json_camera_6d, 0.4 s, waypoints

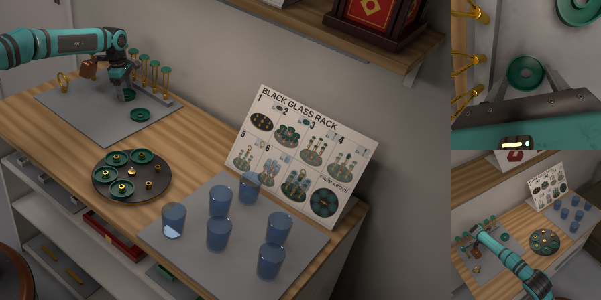R -388 -224 1852, 9 80 59, -22 60 -77, 74. Base. Camera 1064, 11 -77 -63
{"arm": {"position": [-0.388, -0.224, 1.852], "rotation": [0.971, 0.059, -0.233, -0.221, 0.598, -0.770], "gripper": 0.074}, "base": [0.000, 0.000, 0.000]}

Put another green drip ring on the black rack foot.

{"arm": {"position": [-0.380, -0.224, 1.825], "rotation": [0.971, 0.059, -0.234, -0.222, 0.598, -0.770], "gripper": 0.072}, "base": [0.000, 0.000, 0.000]}
